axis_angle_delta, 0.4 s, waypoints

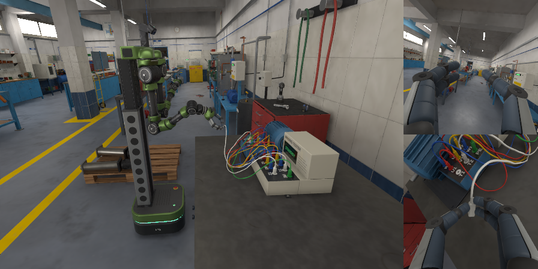R 545 -395 1085, 64 -38 -67, -71 -64 -31, 5, tips 0 -10 144, 12 12 146, -12 13 146. L 205 691 1328, -18 89 42, 98 15 11, 40, tips 0 29 146, 12 -28 147, -12 -28 146. Base. Camera 336 -1722 1531, 5 94 -35, 100 -7 -3

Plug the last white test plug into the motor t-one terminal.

right position: 8.1 -3.5 2.1; rotation: -0.85 -0.45 0.28 32.9; gripper: 0.0; thumb: 0.0 1.9 -1.0; index: 0.0 -1.6 -0.7; middle: 0.0 -1.6 -0.7
left gripper: 4.0; thumb: 0.0 0.0 0.0; index: 0.0 0.0 0.0; middle: 0.0 0.0 0.0
base: 0.0 0.0 0.0
